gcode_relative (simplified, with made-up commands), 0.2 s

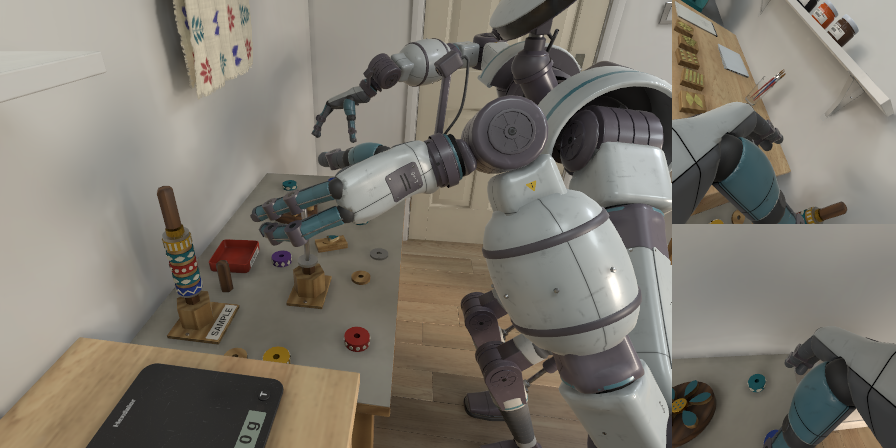R 593 -413 177, 23 41 -88, 87 -49 0, 119, tips 21 -14 152, 30 130 154, 6 130 154. L 591 421 378, 81 -51 -30, -47 -86 20, 119, tips 21 13 152, 30 -130 154, 6 -130 154. Camera 516 908 605, 5 -86 -50, -100 -5 -2

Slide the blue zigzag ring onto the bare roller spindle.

T1 G91 G1 X0.0 Y0.0 Z0.0 A0.0 B0.0 C0.0 S108.1
T1 M100 (index) -5.0 0.1 0.0
T1 M100 (middle) 0.0 -40.9 -9.0
